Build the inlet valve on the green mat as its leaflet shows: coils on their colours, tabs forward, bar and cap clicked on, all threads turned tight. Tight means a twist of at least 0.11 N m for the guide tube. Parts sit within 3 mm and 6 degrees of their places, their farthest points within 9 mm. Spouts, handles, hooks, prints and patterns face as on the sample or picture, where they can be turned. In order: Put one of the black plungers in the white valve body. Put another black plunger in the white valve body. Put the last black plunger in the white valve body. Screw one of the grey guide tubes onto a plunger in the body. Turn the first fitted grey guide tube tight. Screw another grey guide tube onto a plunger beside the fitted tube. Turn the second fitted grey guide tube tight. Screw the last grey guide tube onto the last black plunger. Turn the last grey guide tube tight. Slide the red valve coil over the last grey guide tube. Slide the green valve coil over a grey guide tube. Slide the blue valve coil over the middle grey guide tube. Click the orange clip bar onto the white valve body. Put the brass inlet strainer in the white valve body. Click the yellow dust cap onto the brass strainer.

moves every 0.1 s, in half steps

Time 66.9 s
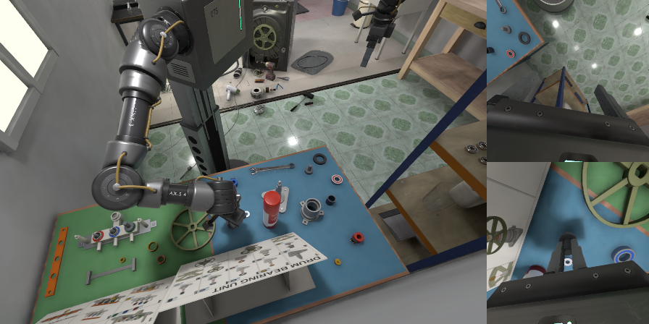C554 R475701325500600499414500552014e421606312 L612620454500600500551500586110e590534509

R426452499502454501500
R408458498502444501500
R402466497500438500500
R399472498500436500500
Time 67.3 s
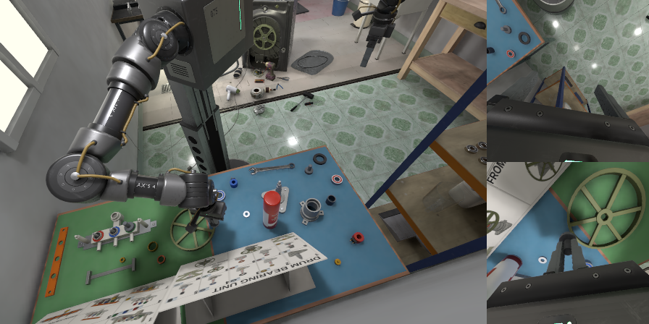C554 R458692324500600500401500516014e406592311 L612620454500600500551500586110e590534509

R399474498500436500500
R400478496500436500500
R400482496500434500500
R397484497502432501500
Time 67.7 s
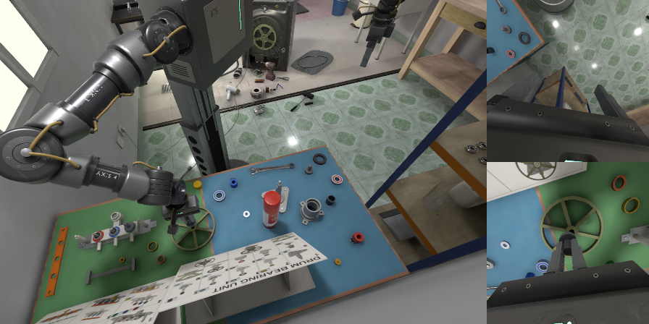C554 R437688323500600499405500470014e393575314 L612620454500600500551500586110e590534509

R399484498502434501500
R398486495501434498500
R398490495501434498500
R395492496500434500500
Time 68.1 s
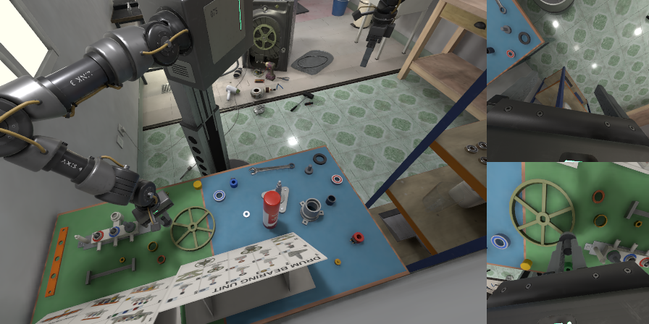C554 R416685323500600500429500430014e387559317 L612620454500600500551500586110e590534509

R397492497500434500500e484456517
R400494496498434499500
R400496496498434499500
R397500497500434500500
